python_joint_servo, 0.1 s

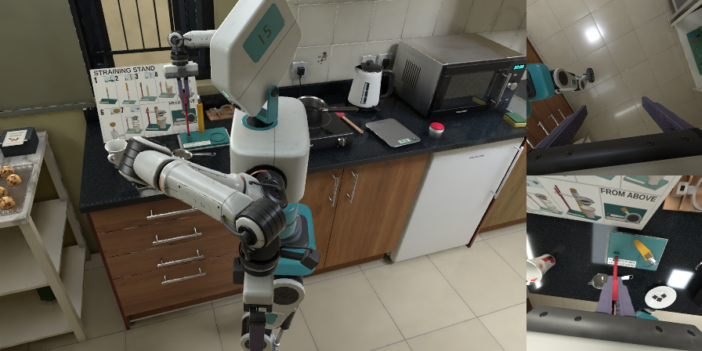R joints -14 118 7 85 -48 90 70, 382 -470 1093, -8 25 -96, -95 -32 0, 7. L joints 125 14 55 118 49 93 36, 55 520 1172, 0 0 -100, 0 100 0, 128. Torso joints 397. Base. Camera 55 937 1850, 0 -79 -62, -100 -2 3
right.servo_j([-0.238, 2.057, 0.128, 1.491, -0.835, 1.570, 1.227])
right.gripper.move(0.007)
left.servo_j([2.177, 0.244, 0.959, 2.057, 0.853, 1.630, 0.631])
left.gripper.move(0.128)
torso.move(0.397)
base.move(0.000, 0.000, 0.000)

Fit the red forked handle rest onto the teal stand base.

right.gripper.move(0.005)
